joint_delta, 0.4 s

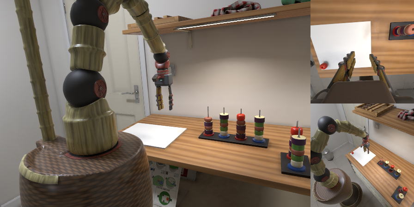R joints -14 16 30 89 -1 44 5, 595 141 186, 1 -1 -100, 16 -99 1, 50. Torso joints 310. Base. Camera -320 -594 482, 73 65 -23, 65 -76 -8

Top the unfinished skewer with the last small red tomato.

R401488526533506455595500
